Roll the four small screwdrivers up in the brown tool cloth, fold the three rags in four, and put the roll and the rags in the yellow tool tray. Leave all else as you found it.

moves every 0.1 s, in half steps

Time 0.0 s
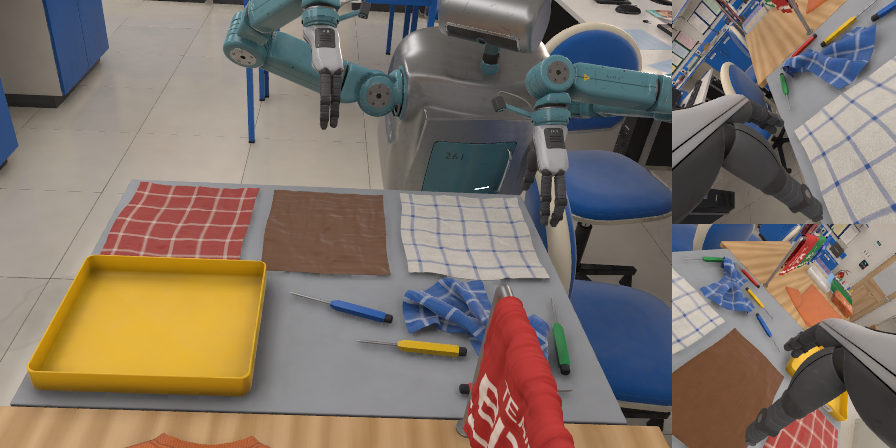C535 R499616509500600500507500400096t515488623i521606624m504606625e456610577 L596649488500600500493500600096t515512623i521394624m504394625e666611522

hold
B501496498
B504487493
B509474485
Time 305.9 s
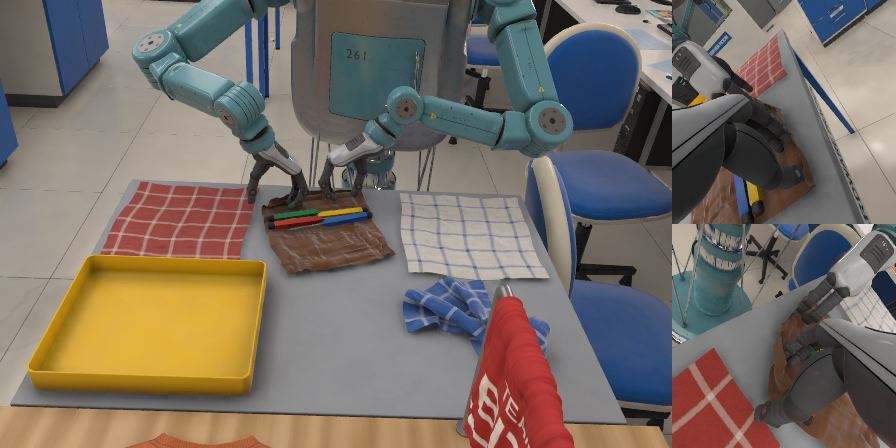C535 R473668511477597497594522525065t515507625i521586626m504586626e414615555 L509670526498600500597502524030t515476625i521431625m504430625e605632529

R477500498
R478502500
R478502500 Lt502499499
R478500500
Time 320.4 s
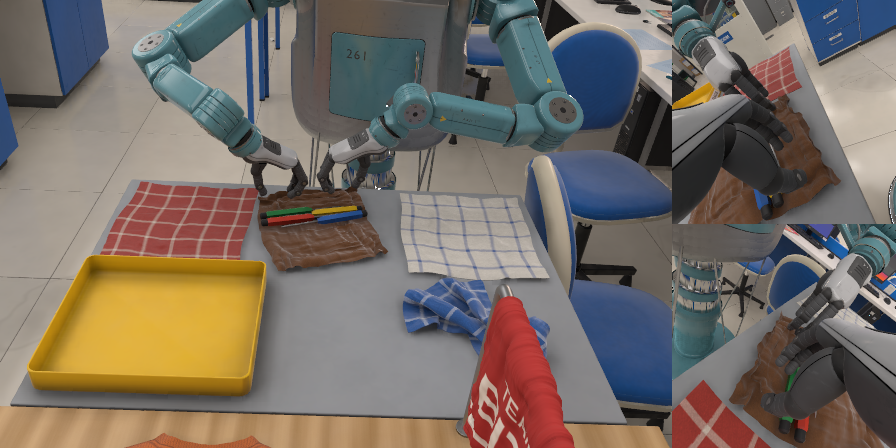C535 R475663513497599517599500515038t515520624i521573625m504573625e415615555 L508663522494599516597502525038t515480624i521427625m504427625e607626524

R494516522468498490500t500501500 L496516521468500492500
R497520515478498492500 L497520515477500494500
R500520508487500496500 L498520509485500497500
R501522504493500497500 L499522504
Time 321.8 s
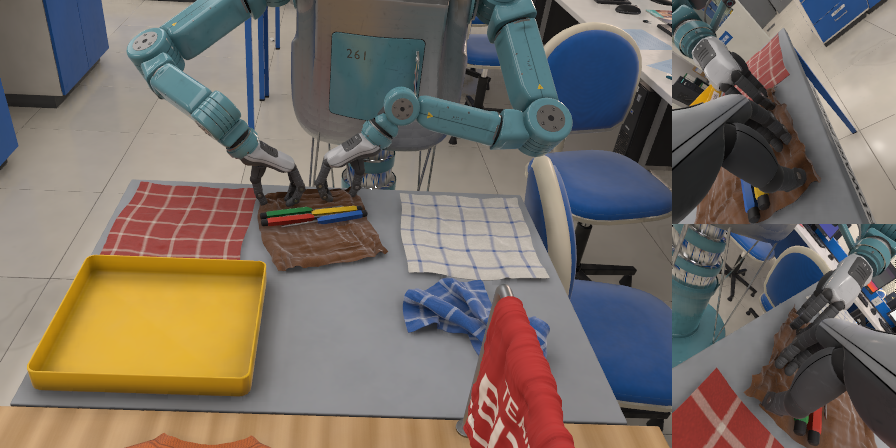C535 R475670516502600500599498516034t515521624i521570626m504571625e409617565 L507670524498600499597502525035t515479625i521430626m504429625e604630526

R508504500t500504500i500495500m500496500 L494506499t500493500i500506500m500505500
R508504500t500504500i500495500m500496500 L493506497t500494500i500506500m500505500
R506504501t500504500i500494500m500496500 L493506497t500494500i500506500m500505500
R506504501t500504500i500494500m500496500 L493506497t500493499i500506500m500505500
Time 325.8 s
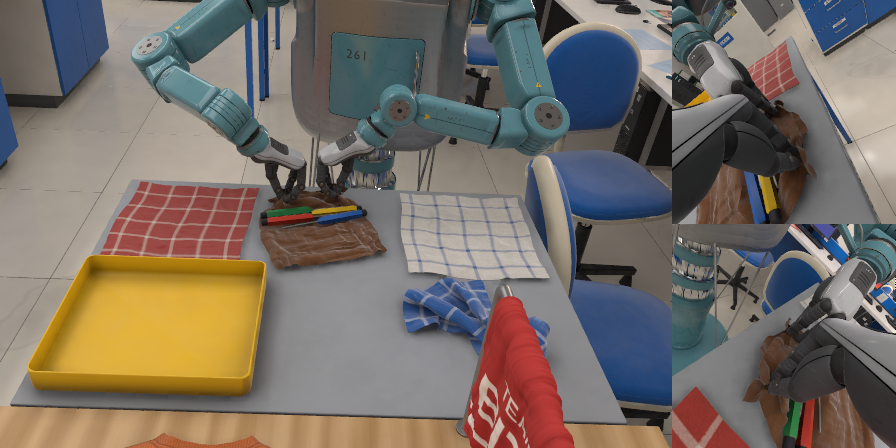C535 R479667516500600509599499516000t513538625i519549625m504548626e413618560 L503667522495600508597503525000t513461625i519450625m504451626e601628524

R503494493509500502500 L501494494508500500500
R502492489511500502500 L502492489513500502500
R502490487515500503500 L504490487515500503500
R503490485517500505500 L505490485517500505500
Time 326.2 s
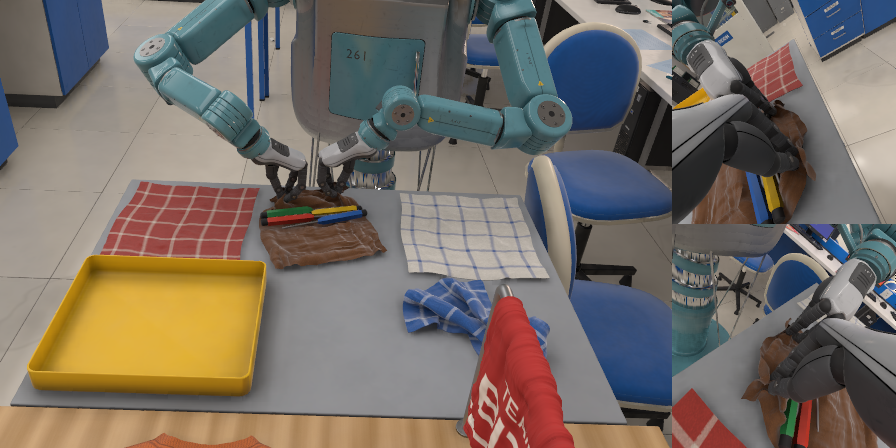C535 R480665514498599517599499516000t513538625i519549625m504548626e415617555 L504665521494599516597502525000t513461625i519450625m504451626e602627523

R505490483519500504500 L505490483520500506500
R505492483519500504500 L504492481522500506500
R504492481520500506500 L504492481521500504500
R506494478520500506500 L504494481519500504500e503490493
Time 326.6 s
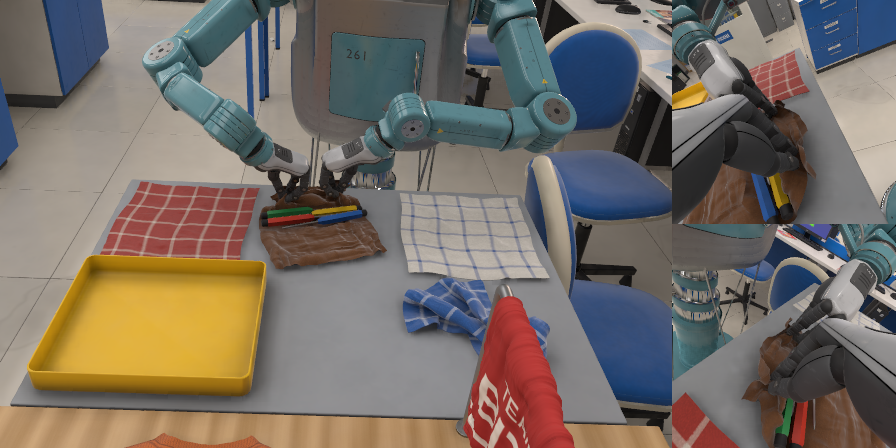C535 R481663511495595531599501515000t513538625i518549625m504548626e422616548 L505663517490595531597502525000t513461625i519450625m504451626e603626523

R506498478519500504500 L504498479517500505500
R504500479517500505500 L506500478517500505500
R504500481515500503500 L504500481515500503500
R505502483511500504500 L505502483513500504500
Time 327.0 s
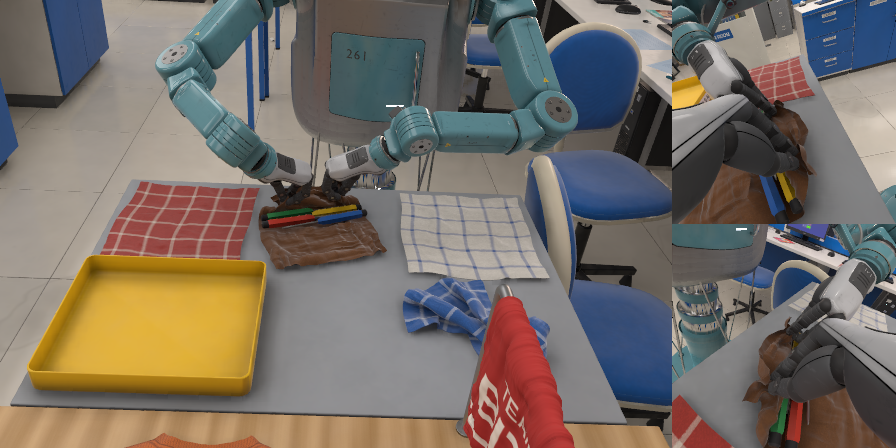C535 R482662507492590543599502516000t513538625i518549625m504548626e430615541 L506663513487590542597502526000t513461625i519450625m504451626e603625522

R503504485511500504500 L505502483511500504500
R503504485509500502500 L503504485509500502500
R504502487506500501500 L502504489506500501500
R502502491 L500504492504500501500
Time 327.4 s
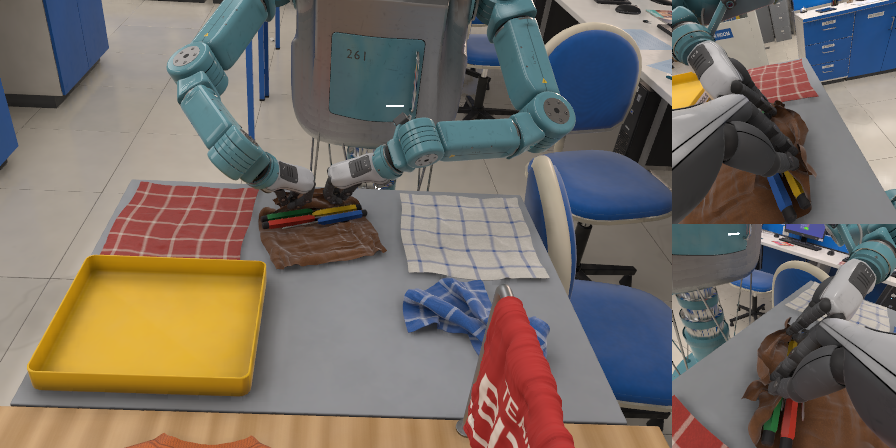C535 R482663504490586549599502516000t513538625i518549625m504548626e436614537 L506663510485586548597502526000t513461625i519450625m504451626e602625522

R501502496502500502500 L501502494
R502502498 L502502498502500500500
hold
L500500500
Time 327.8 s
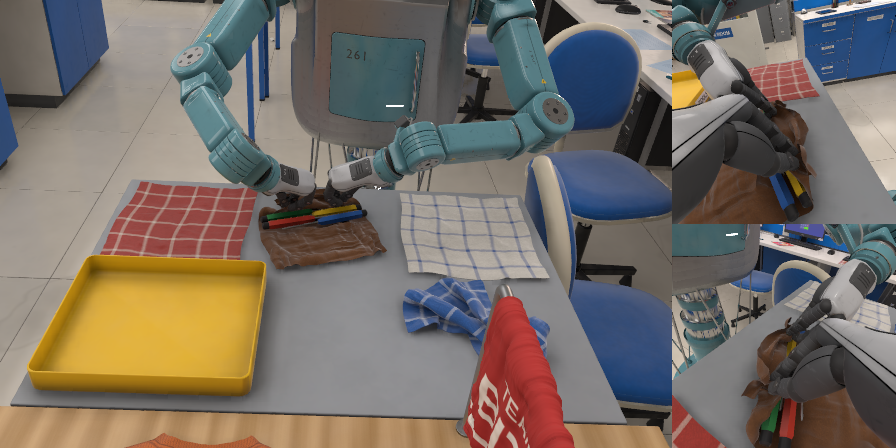C535 R483663503490586550599503516000t513538625i518549625m504548626e438614536 L506663510485586550597502526000t513461625i519450625m504451626e602626522

hold
hold
R499500496 L504500497
R497500493 L505500495
R496500489 L508500490
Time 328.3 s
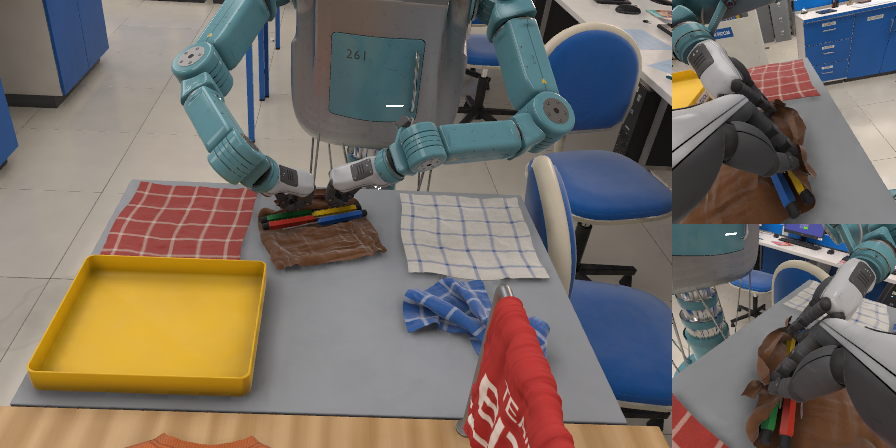C535 R482663502490586550599503516000t513538625i518549625m504548626e438614536 L507663509485586549597502526000t513461625i519450625m504451626e602625522

R495500487 L510500490
R497500486 L510502490
R497500486 L510502490
R495502487 L508502490
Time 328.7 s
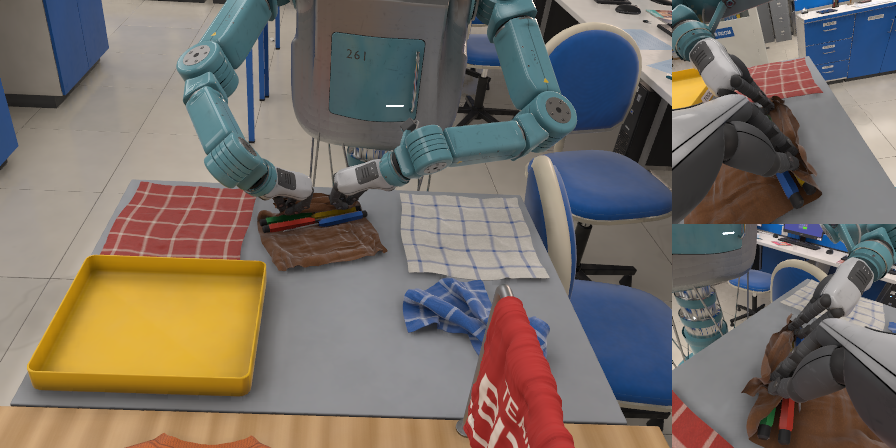C535 R481663499490586550599503516000t513538625i518549625m504548626e441613534 L509664507485586550597502526000t513461625i519450625m504451626e603625522

R498502488 L506500491
R498500492 L505500493
R497500494 L506500497
hold
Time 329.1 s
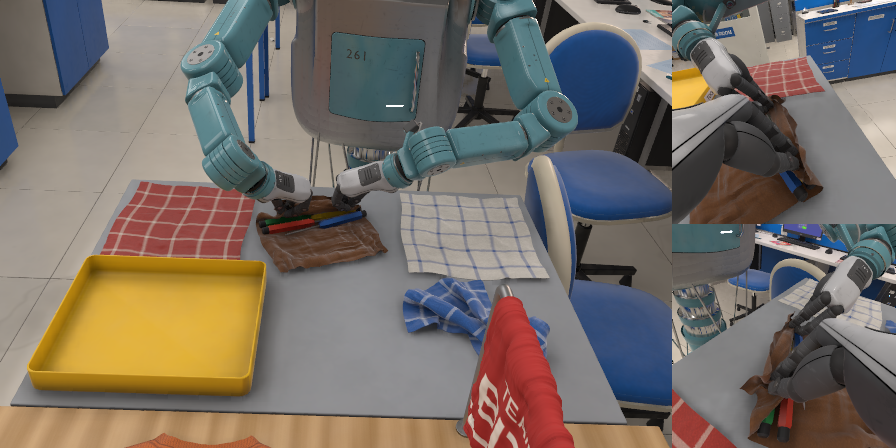C535 R481664498490586550599503516000t513538625i518549625m504548626e444612533 L510664506485586549597502526000t513461625i519450625m504451626e603625522

hold
R500500500
hold
Lt504480493
L502500500t503489496i501503498m500499498
L504500501t502507499i502487501m500484500
L506500501t502520499i501477500m500479500
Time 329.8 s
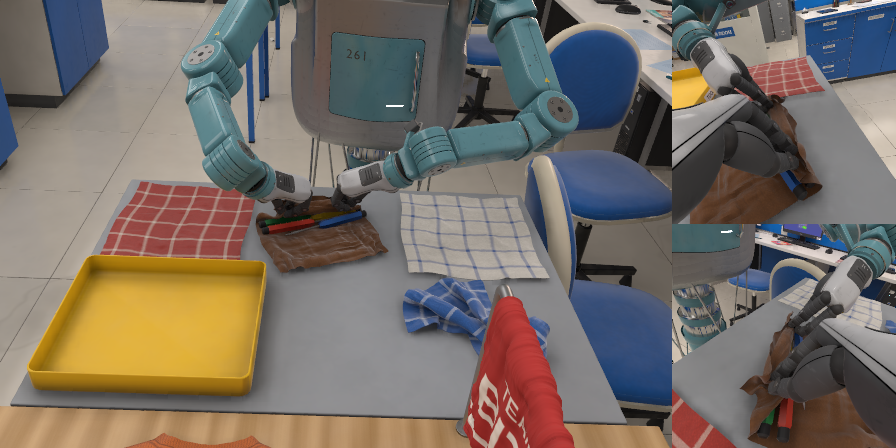C535 R481664498490586550599503516000t513538625i518549625m504548626e444612533 L511664506485586549597502526000t513460625i520449625m504448626e604625522

L506500501t502523500i500478500m500484499
L506500501t500515500i500486499m500488499
L504500501m500493500
L502500502t500501500
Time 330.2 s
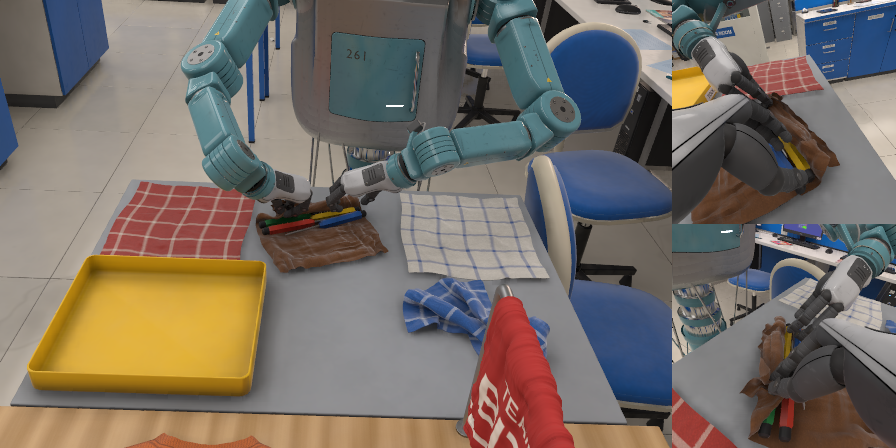C535 R481664498490586550599503516000t513538625i518549625m504548626e444612533 L512664506485586549597502526039t515481624i521426625m504428625e605625523

hold
hold
hold
L503496495
L504490489498500500500
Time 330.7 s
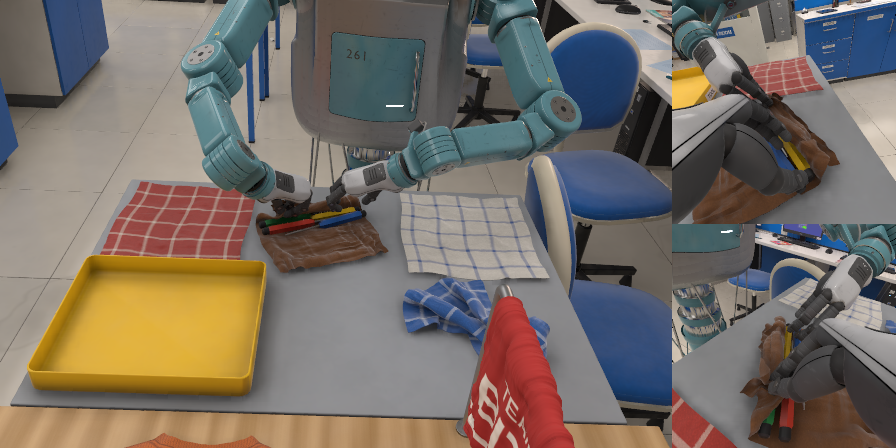C535 R481664498490586550599503516000t513538625i518549625m504548626e444612533 L513663505485586549597502526042t515481624i521425625m504425625e605625523

L506486487
L508482486498500498500
L509478492496500499500
L508474498496500499500
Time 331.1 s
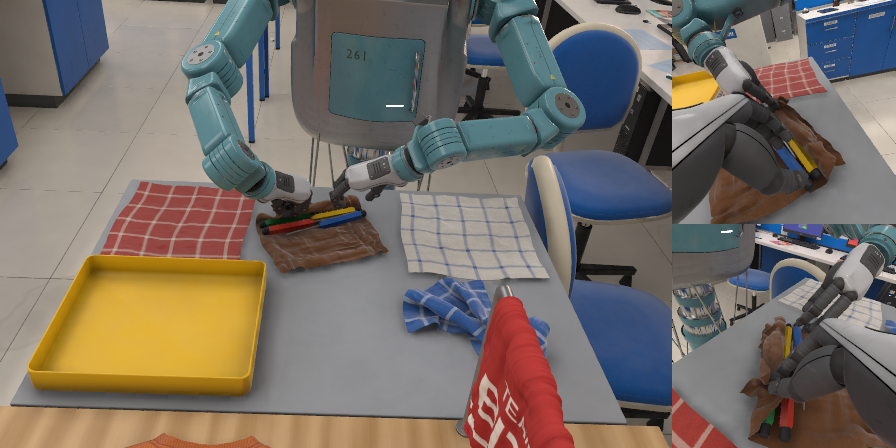C535 R481664498490586550599503516000t513538625i518549625m504548626e444612533 L514659503485587547597502526042t515481624i521425625m504425625e606623522

L509474502496500499500
L507472505496500499500
L505476505496500499500
L505480505
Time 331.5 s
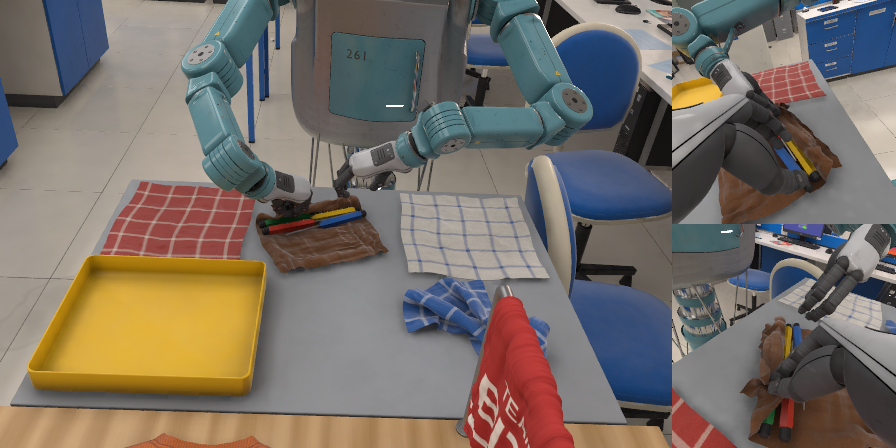C535 R481664498490586550599503516000t513538625i518549625m504548626e444612533 L516654504486589544597502526042t515481624i521425625m504425625e608620521

L503486504498500498500
L501490504
L500494502
hold
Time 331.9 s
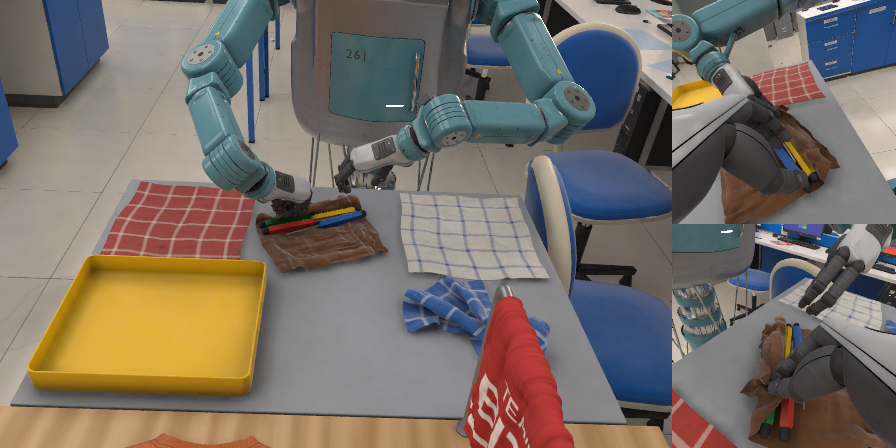C535 R481664498490586550599503516000t513538625i518549625m504548626e444612533 L516652505487589544597502526042t515481624i521425625m504425625e609619521

L500500500
hold
L500500502t500503500i500498500m500497500
L498498511495500497500t500508500i500492500m500492500
L496494521490500492500t500513500i500487500m500487500
L492492532488500488500t500516500i500484500m500484500e502482489
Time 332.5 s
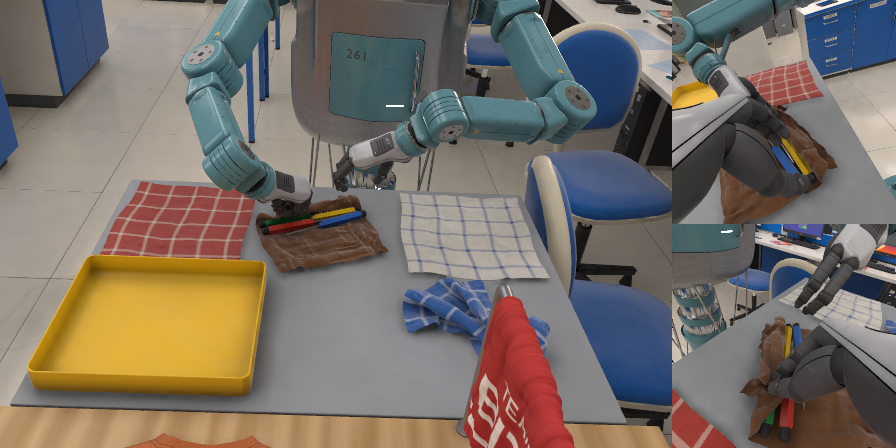C535 R481664498490586550599503516000t513538625i518549625m504548626e444612533 L516652506488590542597501526052t515486624i521420625m504419626e610619520

L487492539485498485500t500515500i500485500m500485500
L484494542482498483500i500491500
L480494543482498481500
L477496539480498479500
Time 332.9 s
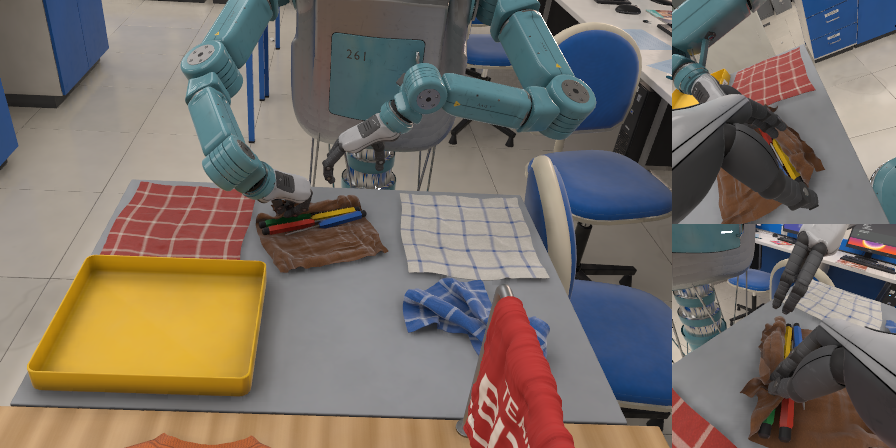C535 R481664498490586550599503516000t513538625i518549625m504548626e444612533 L513650515501596529596491527086t515503625i521403625m504403626e606615517

L476498533479498477500
L471502528481498477500
L465504521481496475500
L458510516479494474500
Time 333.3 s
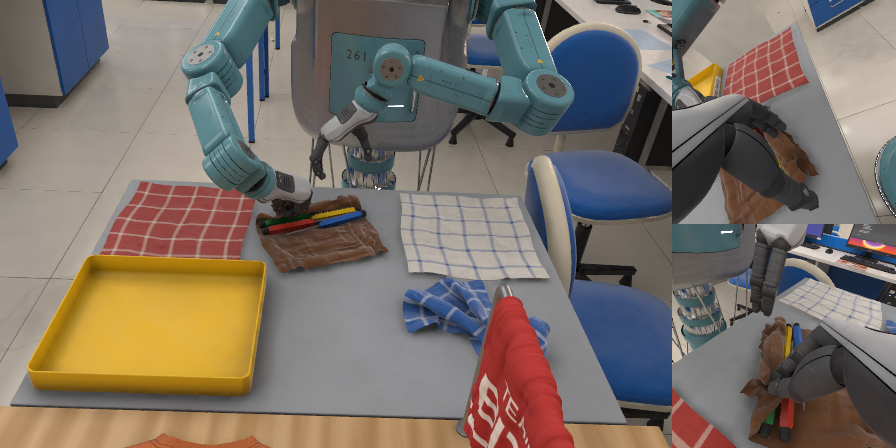C535 R481664498490586550599503516000t513538625i518549625m504548626e444612533 L507650521517597515592479532086t515504624i521403625m504402626e593611513

L454516515476494472500
L456522513481496475500
L461526510484496481500
L476530505491498487500
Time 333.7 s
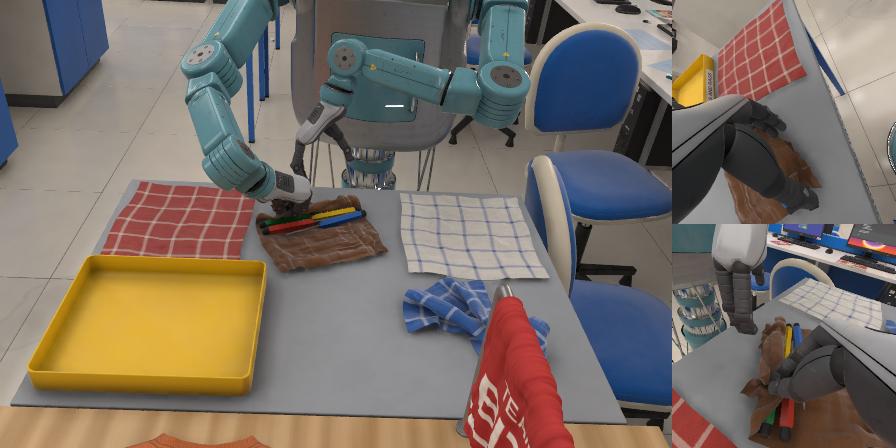C535 R481664498490586550599503516000t513538625i518549625m504548626e444612533 L499655523534594502586467539086t515504624i521403625m504402626e574608512

L488534502497500494500
L496542499
L499546494
L500536492
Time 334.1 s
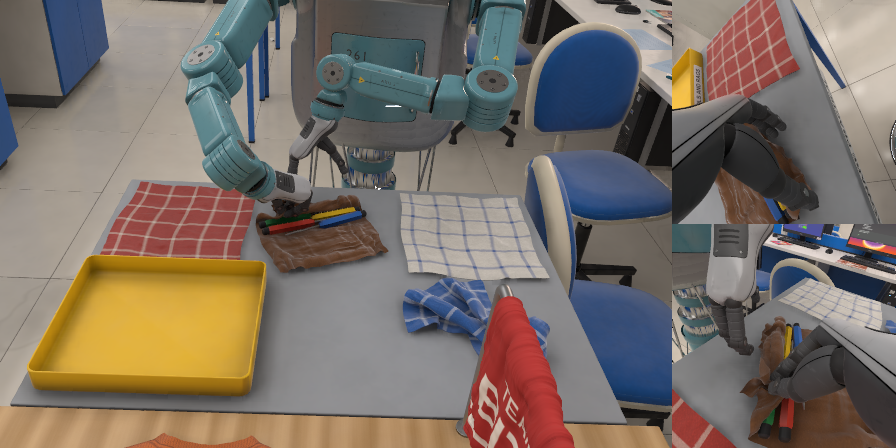C535 R481664498490586550599503516000t513538625i518549625m504548626e444612533 L497662523537593501585466540086t515504624i521403625m504402626e571612514

L504520487
L505508485
L507502482
L507500482
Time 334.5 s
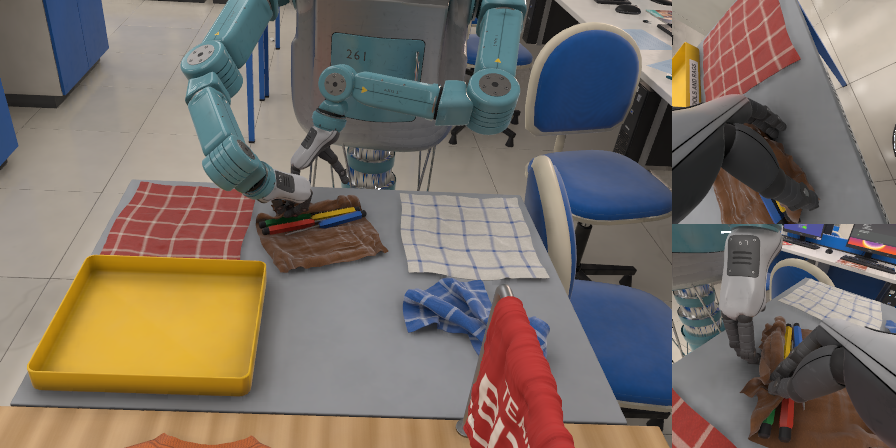C535 R481664498490586550599503516000t513538625i518549625m504548626e443612533 L498666519537593501585466540086t515504624i521403625m504402626e573613514

L509500482
L510500490
L512500498
L515500503
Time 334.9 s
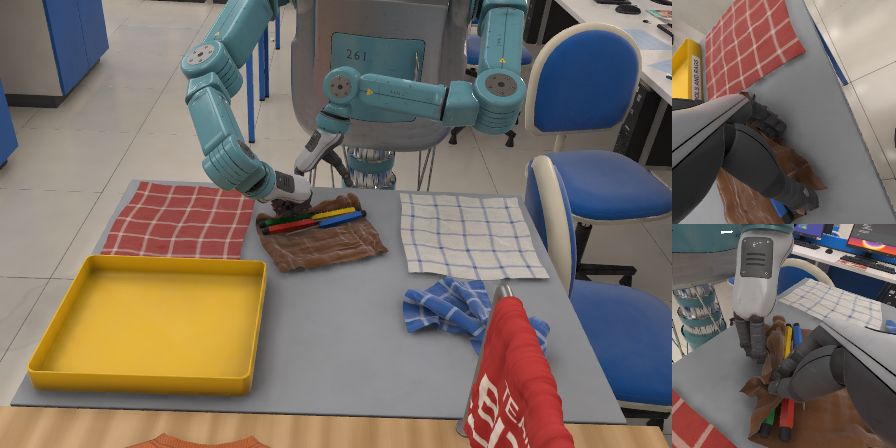C535 R481664498490586550599503516000t513538625i518549625m504548626e443612533 L500666517537593501585466540086t515504624i521403625m504402626e575612514

L519500504e518494497
L520500506
L518500507
L518500507
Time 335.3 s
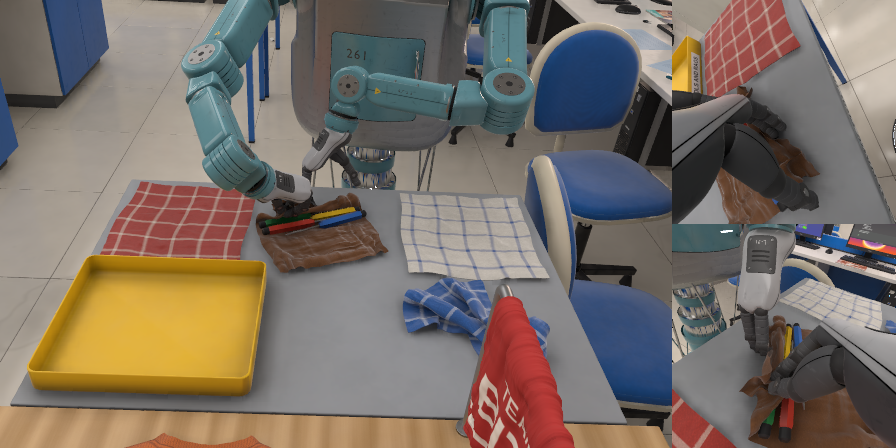C535 R481664498490586550599503516000t513538625i518549625m504548626e444612533 L504666518537593501585466540086t515504624i521403625m504402626e579612513

L519500504
L517500505
L515500505
L511500506
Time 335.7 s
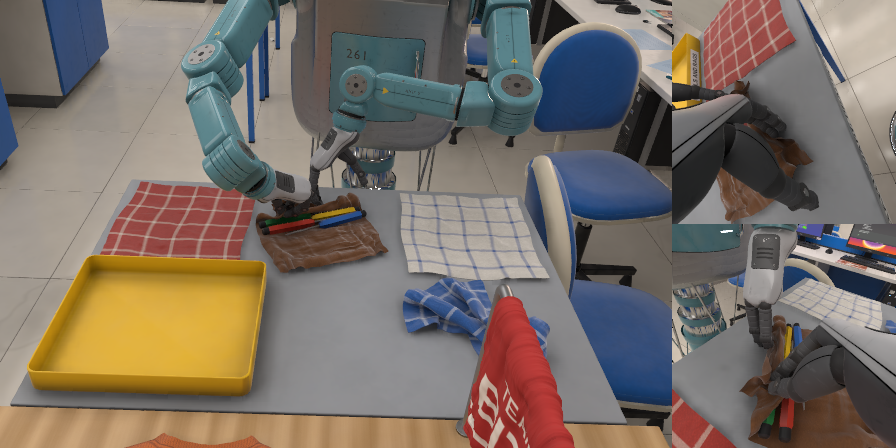C535 R481664498490586550599503516000t513538625i518549625m504548626e444612533 L508666519537593501585466540086t515504624i521403625m504402626e583612513

L509500504
L509500502
hold
hold
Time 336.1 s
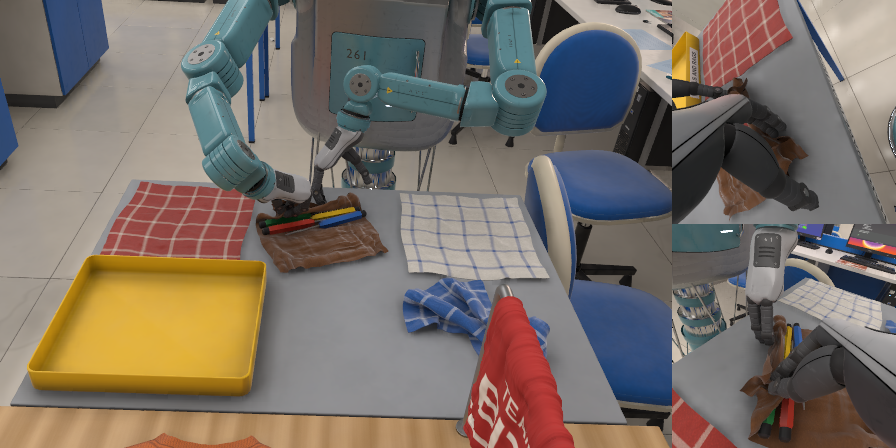C535 R481664498490586550599503516000t513538625i518549625m504548626e444612533 L510666520537593501585466540086t515504624i521403625m504402626e584612513

L500500500
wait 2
L502500498
L503500495
L504500491
L506500491
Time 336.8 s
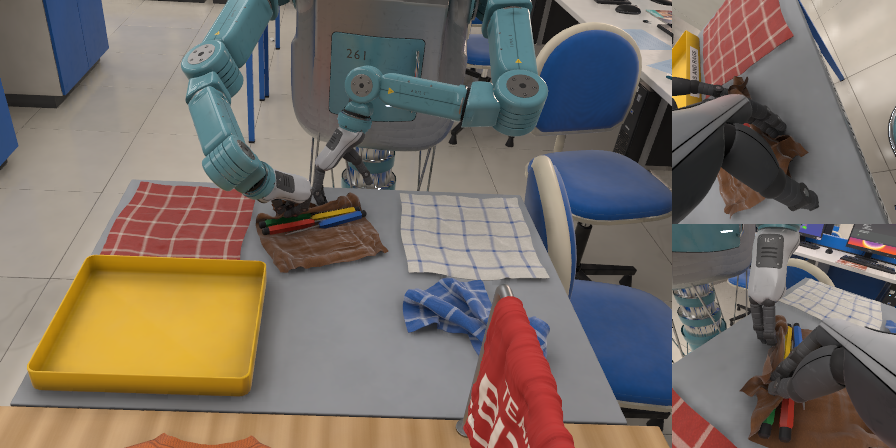C535 R481664498490586550599503516000t513538625i518549625m504548626e444612533 L510666519537593501585466540086t515504624i521403625m504402626e585612513

L507496493
L505492495502500502500
L505488493505500503500
L505486493507500503500
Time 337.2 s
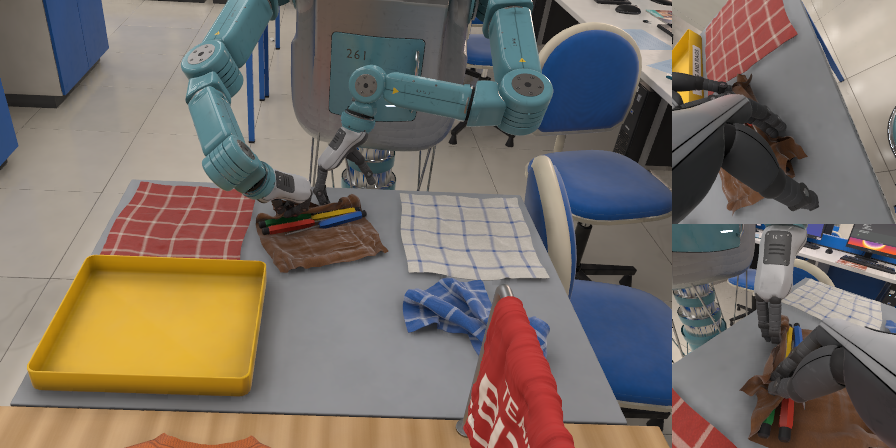C535 R481664498490586550599503516000t513538625i518549625m504548626e444612533 L511664518536593503586466539086t515504624i521403625m504402626e587611513

L507486493505500505500
L508490490505500507500
L508492490506500509500
L510494488506500509500
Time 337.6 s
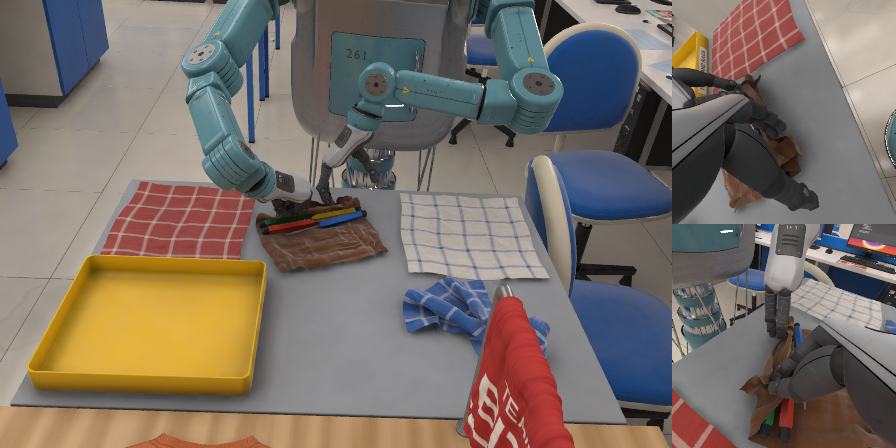C535 R481664498490586550599503516000t513538625i518549625m504548626e444612533 L513662516531595507587469538086t515504624i521403625m504402626e591611513

L510496488504500509500
L510498486503500507500
L510500486503500507500
L510500486503500507500
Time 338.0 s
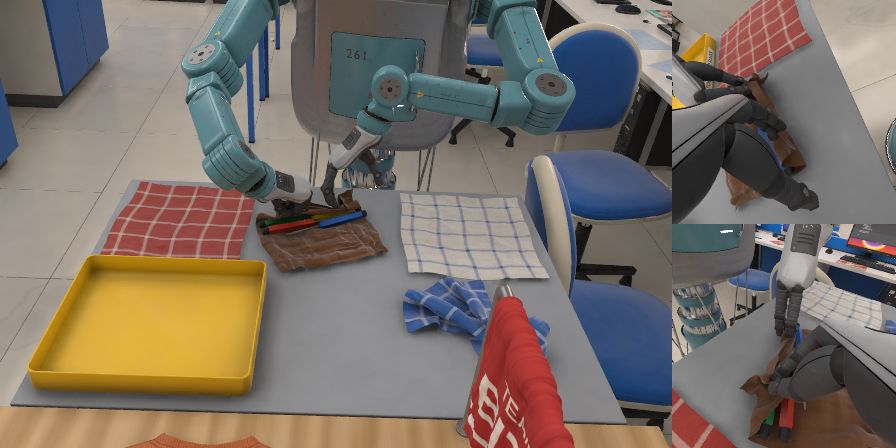C535 R481664498490586550599503516000t513538625i518549625m504548626e444612533 L515662513525596509589473537086t515504624i521403625m504402626e597611513

L508500488502500508500
L506500491502500508500
L506502491501500506500
L507504493501500504500
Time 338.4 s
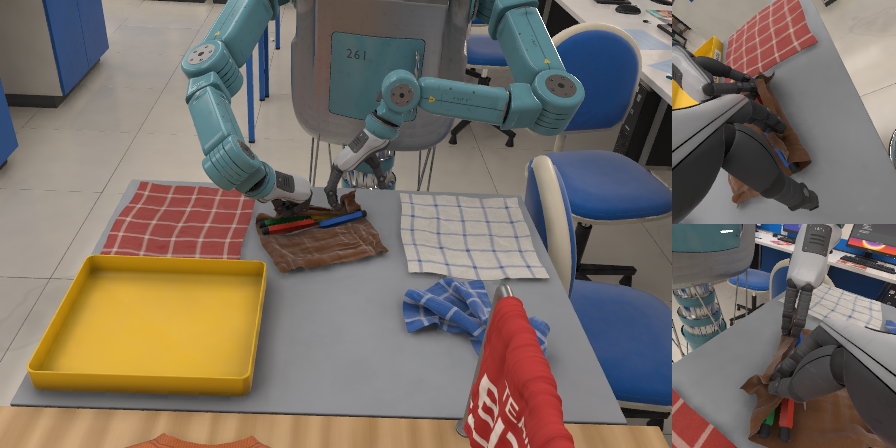C535 R481664498490586550599503516000t513538625i518549625m504548626e444612533 L516662511520597510591478536086t515504624i521403625m504402626e601612515

L505502495501500504500
hold
L500500498
hold
